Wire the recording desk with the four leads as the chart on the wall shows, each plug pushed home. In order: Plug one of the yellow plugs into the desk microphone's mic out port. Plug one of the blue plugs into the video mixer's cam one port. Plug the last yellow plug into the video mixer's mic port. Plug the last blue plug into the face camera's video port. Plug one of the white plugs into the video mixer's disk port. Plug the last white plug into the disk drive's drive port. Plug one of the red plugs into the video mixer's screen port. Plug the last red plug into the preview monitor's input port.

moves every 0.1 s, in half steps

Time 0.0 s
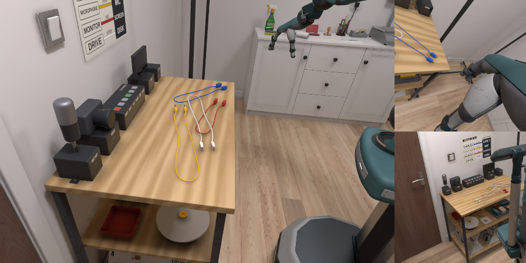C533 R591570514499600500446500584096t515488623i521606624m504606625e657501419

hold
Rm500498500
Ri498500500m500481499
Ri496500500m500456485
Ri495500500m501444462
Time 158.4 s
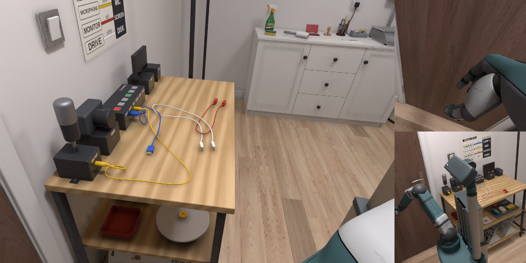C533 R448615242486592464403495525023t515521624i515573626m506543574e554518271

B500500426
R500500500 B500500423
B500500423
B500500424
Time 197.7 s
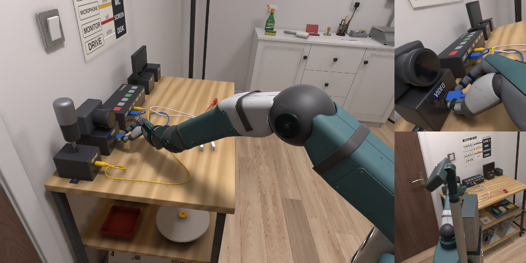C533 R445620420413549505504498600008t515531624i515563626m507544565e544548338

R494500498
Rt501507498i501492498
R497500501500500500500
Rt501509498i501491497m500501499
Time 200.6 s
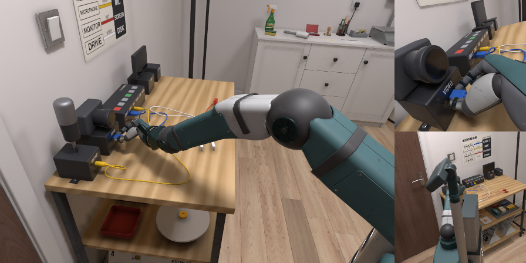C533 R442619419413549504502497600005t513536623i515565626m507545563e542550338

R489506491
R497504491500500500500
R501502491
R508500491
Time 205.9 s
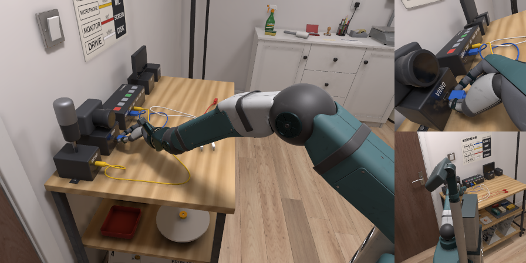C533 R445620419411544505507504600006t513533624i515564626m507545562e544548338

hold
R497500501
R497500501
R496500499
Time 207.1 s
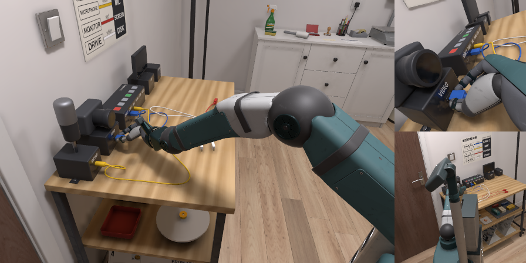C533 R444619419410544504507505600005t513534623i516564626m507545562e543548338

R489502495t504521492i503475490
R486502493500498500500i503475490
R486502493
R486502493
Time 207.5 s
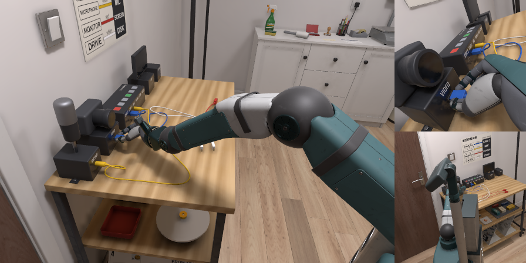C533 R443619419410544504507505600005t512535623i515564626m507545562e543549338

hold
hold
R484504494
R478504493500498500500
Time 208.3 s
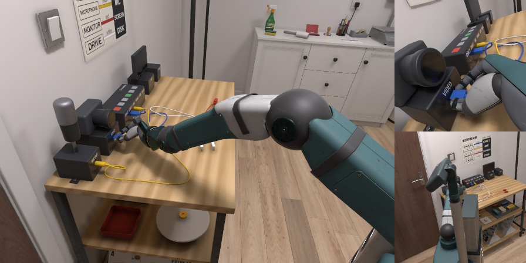C533 R441619419410544503506505600005t512535623i515565626m507545562e542550338

R487504494
R493504496
R493504496500500500500
R490504493
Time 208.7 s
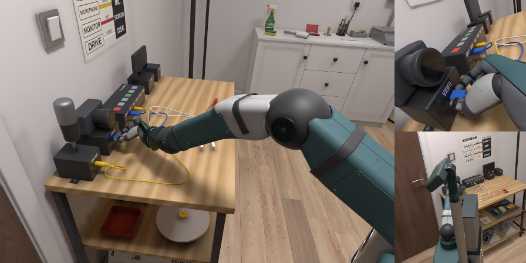C533 R442619419410544504506505600005t513535623i515565626m507545562e542550338

R482502491500498500500
R478502490
hold
R478502490
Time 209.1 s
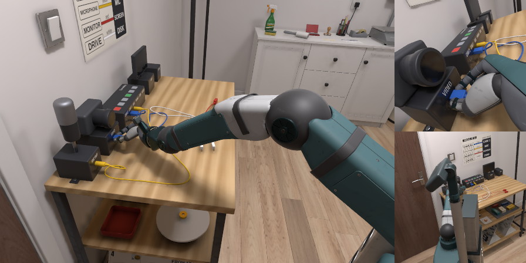C533 R441619419410544503506505600005t512535623i515565626m507545562e542550338

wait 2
R487502498t505517494i504478492
R493504503t503512496i502484495
R494504501500500500500t501505499i501495499
R493502500t499500500i500502500
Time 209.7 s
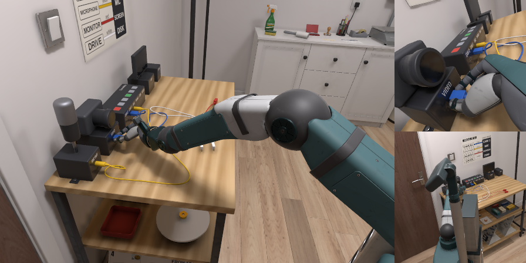C533 R442619419410544504506505600006t513533623i515564625m507545562e542550338

R493502500t500498500i500504500
Rt500496499i500506500
R494502501t502492500i500507500m500499505
Rt503491501i500508501m500500507
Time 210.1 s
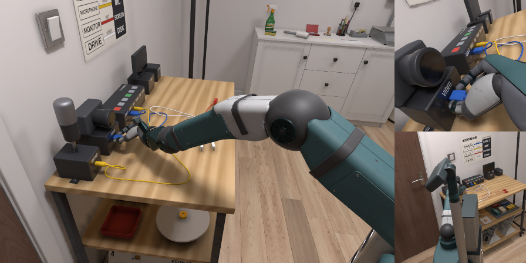C533 R441620419410544504507505600011t513529623i515566624m507544563e542550338

Rt502494501i500508501m500501507
R497498501t501498501i500507501m500500503
R504486501498500499500i500507501m499500503
R515472503496502495500m499500504
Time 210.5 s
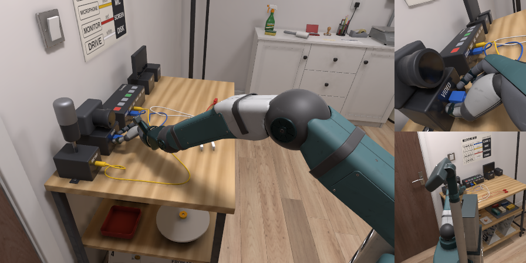C533 R442619420411545504507506600021t515523624i515574625m507544569e543549338

R527462499494502494500i500498500m500499505
R536460490494502494500t500501500i500498500
R544458470493502493500t501505499i501493499m500499501
R553458449493500493500t500499500i500497500m500500501
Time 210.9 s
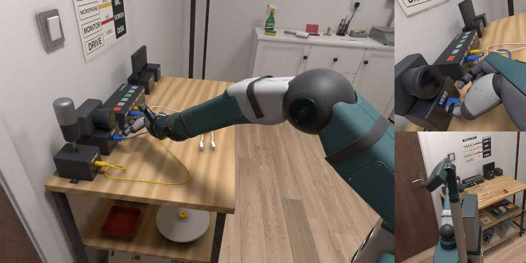C533 R449611417413549503509510599018t515525624i515573626m506543574e548538334

R557458437494498494500
R552462436494498494500t500497500
R539472449494498494500
R527480463
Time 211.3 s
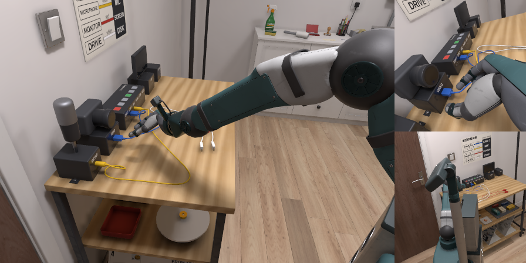C533 R460603405415552501509513599019t515523624i515571626m506543575e556524326

R512490479
hold
R498500499
hold
R501500498
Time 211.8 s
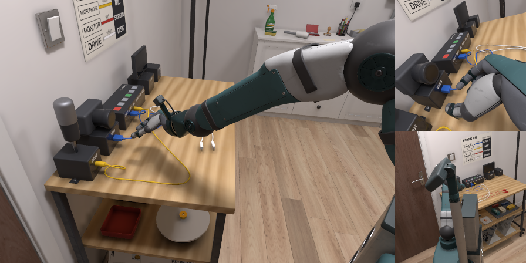C533 R462602402415553500508513599019t515523624i515571626m506543575e558522324

R508500491
R518500483
R527500477
R528498476
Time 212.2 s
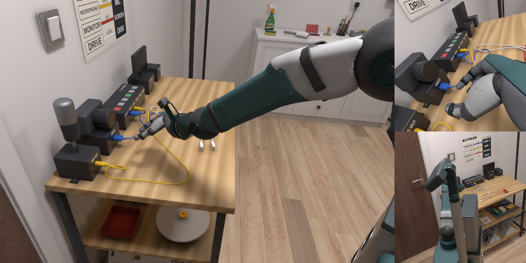C533 R466602399415553500509513599019t515523624i515571626m506543575e560519322

R524500478
R518500483
R510500492
hold
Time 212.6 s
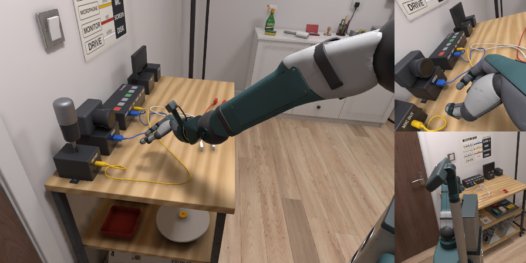C533 R470602396415553500509513599019t515523624i515571626m506543575e563517320

hold
R498500499
hold
hold
R498500499
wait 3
B500500503
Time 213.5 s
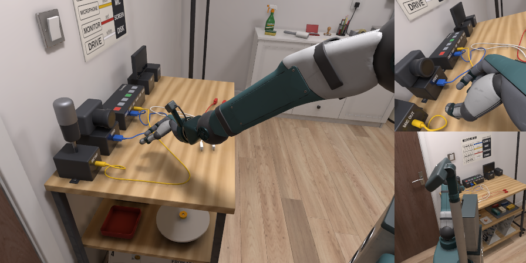C533 R469602396415553500508513599019t515523624i515571626m506543575e562517320

B500500511
B500500525
R499500497 B500500538
B500500550
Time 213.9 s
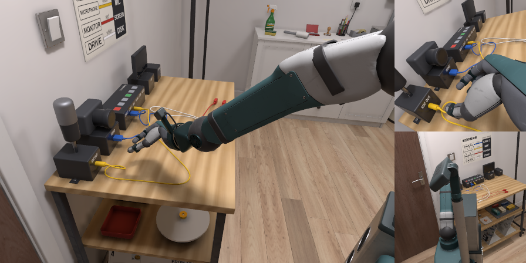C533 R461602383415553493500513599019t515523624i515571626m506543575e561517317

B500500559
R498500499 B500500567
B500500573
B500500577
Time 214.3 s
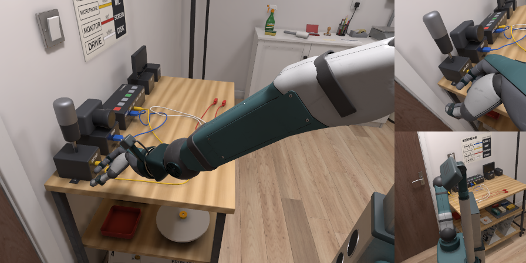C533 R447602352419553476480513597019t515523624i515571626m506543575e558517307

B500500578
B500500576
B500500573
B500500566
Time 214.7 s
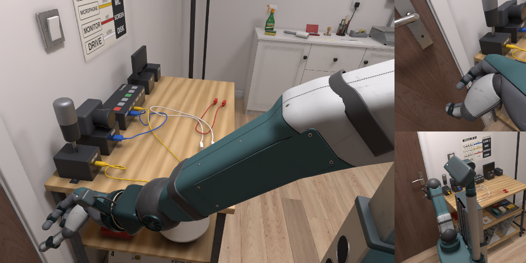C533 R438602314426553459459513590019t515523624i515571626m506543575e557517295

B500500558
B500500547
B500500536
R502498501 B500500524
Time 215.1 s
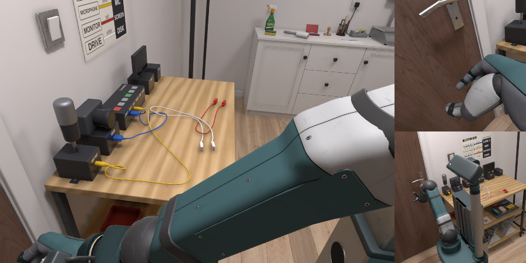C533 R437602292432553449448513584019t515523624i515571626m506543575e557517287

hold
R501500503 B498500502
B494500499
B489500499
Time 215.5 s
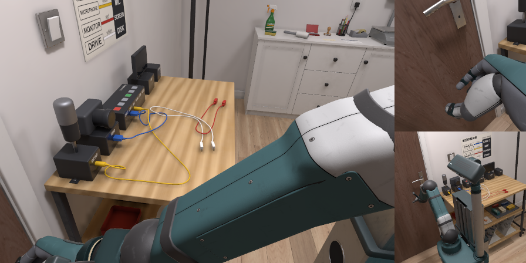C533 R438602292432553449447513584019t515523624i515571626m506543575e558517287

B484500499
B479500500
B474500500
B469500500
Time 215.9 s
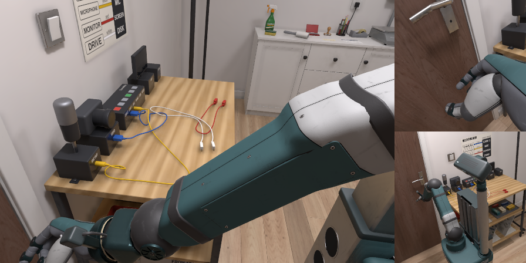C533 R439602302432553449447513584019t515523624i515571626m506543575e559517296

B465500500
B461500500
B457500500
B452500501
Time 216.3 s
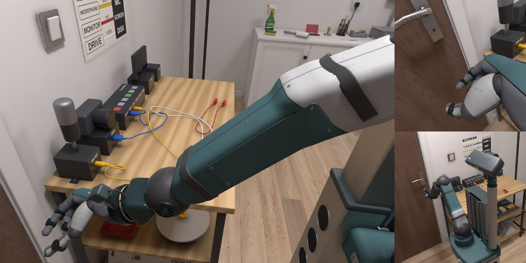C533 R441602319432553449447513584019t515523624i515571626m506543575e561517312

B448500501
B445500501
B442500500
B439500500
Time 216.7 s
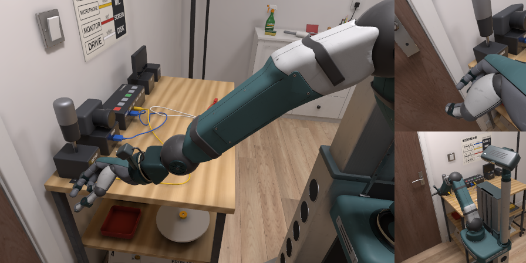C533 R444602342432553449447513584019t515523624i515571626m506543575e564517335

B436500500
B433500501
B430500501
B429500500
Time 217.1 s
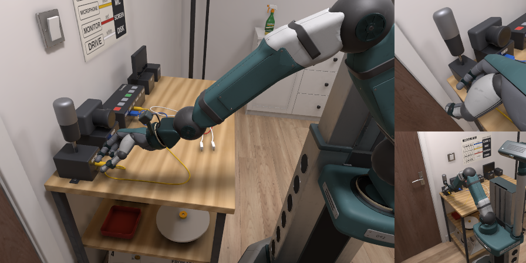C533 R448602371432553449447513584019t515523624i515571626m506543575e568517363

B427500500
B426500501
B425500501
B423500500
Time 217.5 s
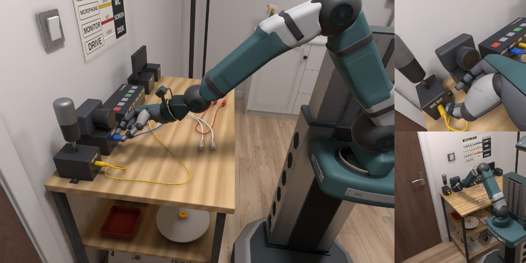C533 R452602402432553449447513584019t515523624i515571626m506543575e572517394

B423500500
B423500501
B424500501
B424500501
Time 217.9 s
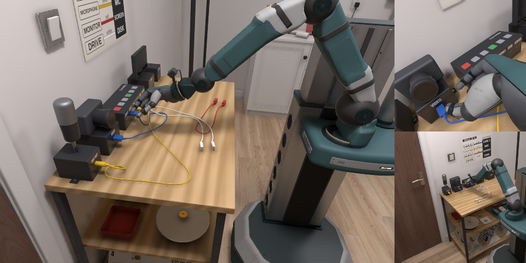C533 R456602434433553448447513583019t515523624i515571626m506543575e576517427

B425500500
B425500500
B428500500
B429500501
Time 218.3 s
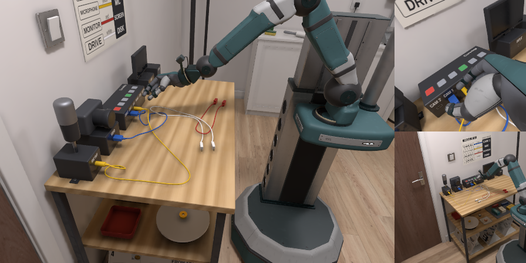C533 R460602465433553448447513583019t515523624i515571626m506543575e580517458

B432500501
B433500501
B437500500
B440500500
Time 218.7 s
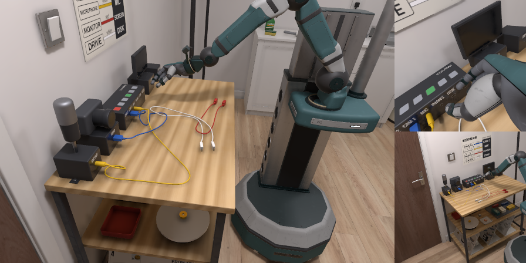C533 R464602493433553448446513583019t515523624i515571626m506543575e583517486

B442500500
B446500501
B449500501
B454500500
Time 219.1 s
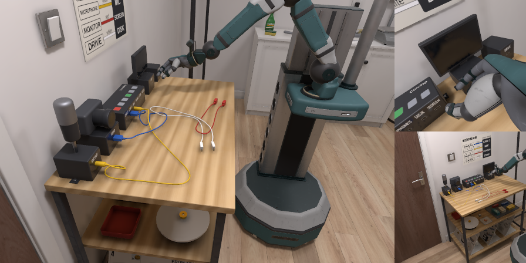C533 R467602515433553448446513583019t515523624i515571626m506543575e586517509

B458500500
B462500500
B466500500
B471500500
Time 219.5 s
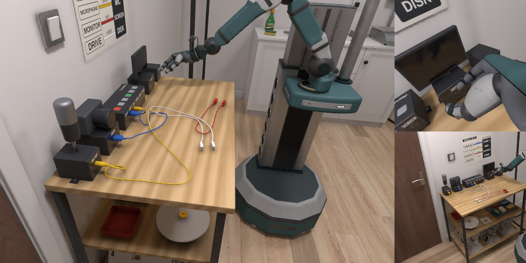C533 R469602531433553448446513583019t515523624i515571626m506543575e588517526

B475500500
B480500500
B485500500
B490500500
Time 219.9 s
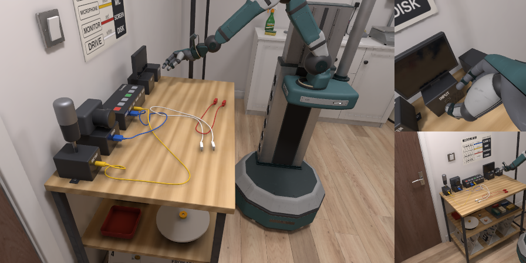C533 R469602538433553448446513583019t515523624i515571626m506543575e589517535

B495500500
hold
hold
hold
R502500497t500501500i500498500
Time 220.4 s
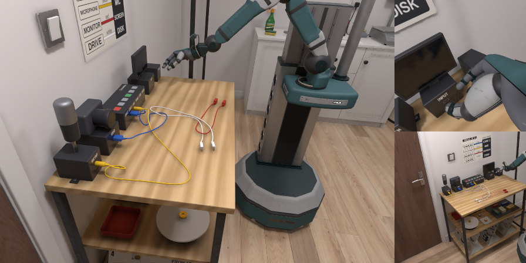C533 R470602539433553448446513583019t515523624i515571626m506543575e590517536

R509502482503496499500t500503500i500496499m500500499
R520506463506492499500t501507499i501492498m500500497
R534510441506486499500t500502500i500497500m500500499
R544512424508482498500t500499500i500502500m500500501
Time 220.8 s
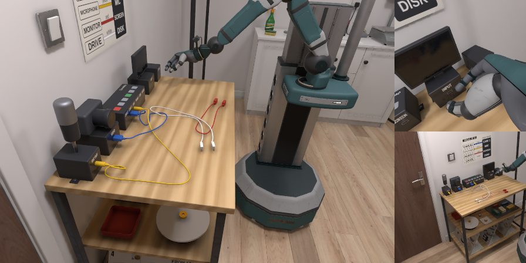C533 R474603532436555446442511580011t516528624i516565624m506543572e592515534

R551512406510478499500i499504501
R556516395513474499500
R558516392513472499500
R559516390513472499500
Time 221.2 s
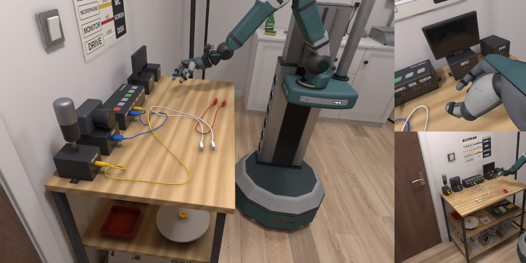C533 R486606512447560441428505569016t515525624i515569625m506543574e596512528

R559516390512472501500
R559516390512470501500
R558516387512470501500
R558516387512470501500
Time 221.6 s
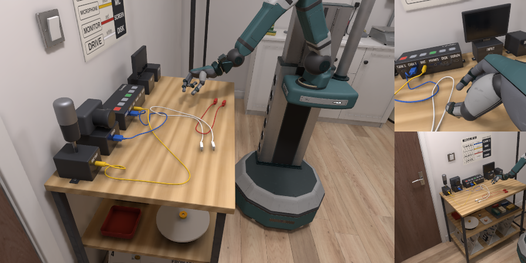C533 R498610490459565436415499553016t515525624i515569625m506543574e600511522

R560518389512468501500
R561518387511468502500
R558516387511468502500
R561516387511468502500
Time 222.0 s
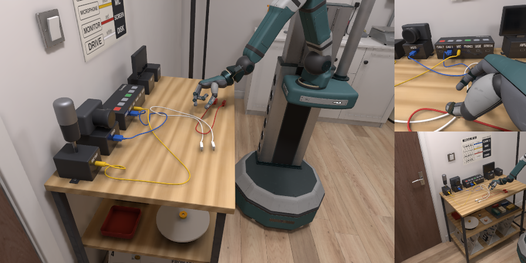C533 R511614467473571435406494532016t515525624i515569625m506543574e602511515

R560516389509468504500
R559516390511468505500
R554516397509470504500
R549512412508474503500
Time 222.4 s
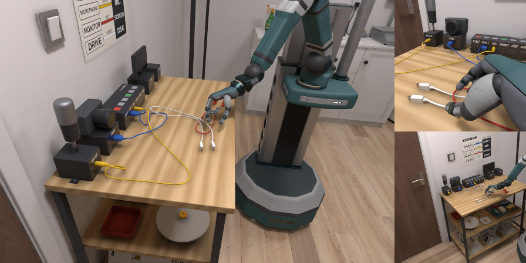C533 R523617446485575436401489509016t515525624i515569625m506543574e603512507

R537508433505482503500
R526506455503488502500
R514504476502494501500
R507500490500498500500
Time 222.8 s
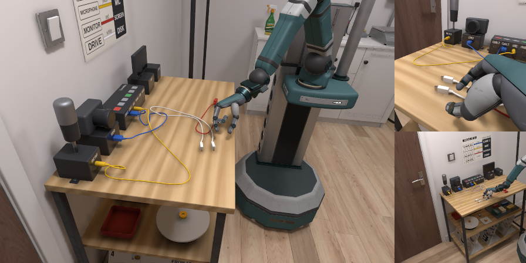C533 R529619436490577437401487499016t515525624i515569625m506543574e604513503

R502500497
hold
R497500498i500499500
R481502492t500504500i500495499m500500499
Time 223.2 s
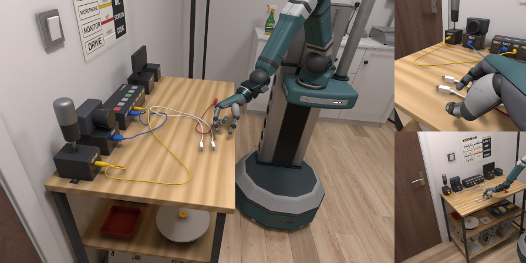C533 R529619435491577437401487499016t515525624i515569625m506543574e604513503

R465504484501502498500t500503500i500497500m500501500
R450506478502502497500t500504499i500496499m500500499
R442508476502502497500t500499500i500501500m500500501
R437508475502502497500t500503499i500496499m500500499
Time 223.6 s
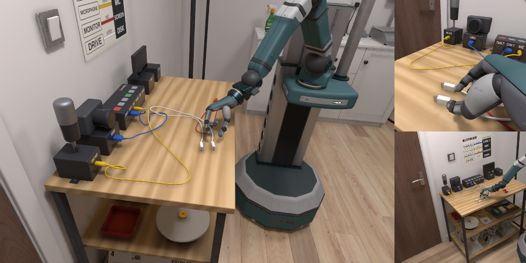C533 R519620431491578438401489500011t515529624i515565625m507543574e598518500

R438510473502502497500t500507499i501493499m500500497
R452516478501502498500t501510498i502490498
R469524482t500496501i500503501m500500501
R484526487t500494502
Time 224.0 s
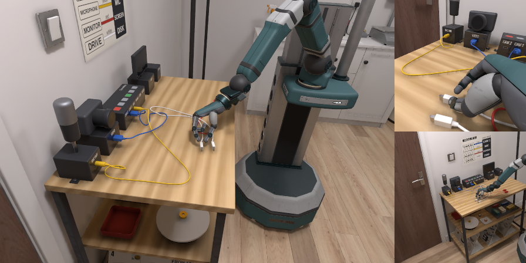C533 R509624426492579439400491501001t516535623i517559624m507543571e592524496

R494524491
R498516496
R500506500500500500500
hold
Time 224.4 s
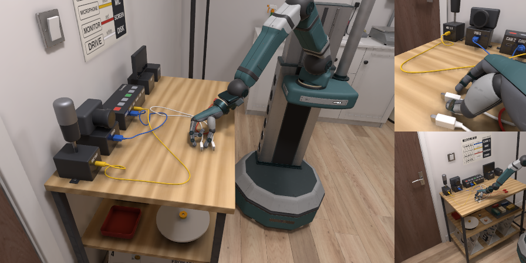C533 R509627425492579439400491501011t516529624i516566625m507544574e590526495

Rt499506500i500496500
hold
Ri500495500
Rt498505500i500495500
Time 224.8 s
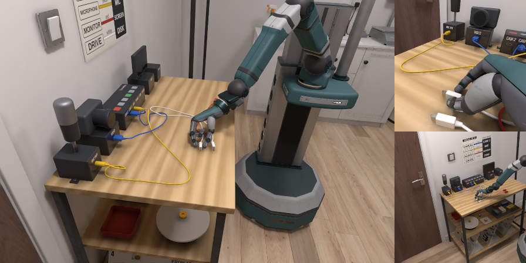C533 R509627424492579439400491501004t517533625i516561625m507544574e590526495

Rt498505500i500495500
Rt498505500i500495500
Rt499506499i501495500
Rt499504498i501496498
